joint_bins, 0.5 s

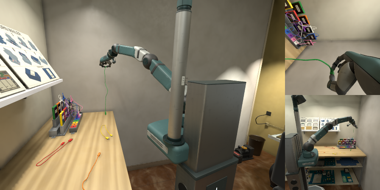R joints -21 44 36 41 -54, 804 269 481, 65 -27 -71, 47 88 10, 4, tips 13 33 107, 20 58 108, 7 45 63. Torso joints 650. Base. Camera -474 522 501, 88 -43 -20, -43 -90 3

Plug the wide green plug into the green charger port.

133 142 103 137 127 0 128 128 128 128 128 128 128 128 128 128 128 128 128
